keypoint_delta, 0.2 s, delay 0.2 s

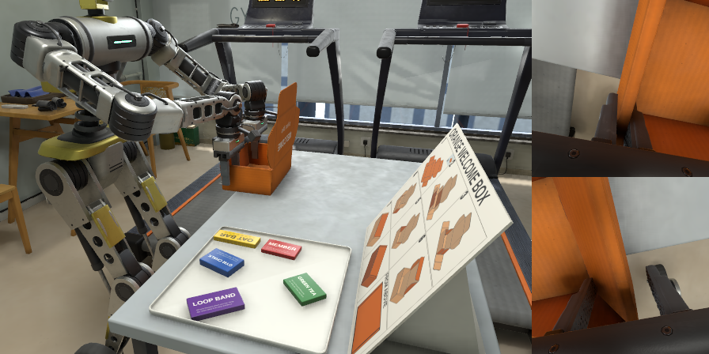R -102 418 1038, 0 100 1, -31 1 -95, 60. L -35 420 1239, 1 100 0, -31 0 -95, 9. Base. Camera 1219, 0 38 93, 100 1 0

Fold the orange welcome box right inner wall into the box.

R501503498487500459513499535 L500503499499500507494500492 B500500500
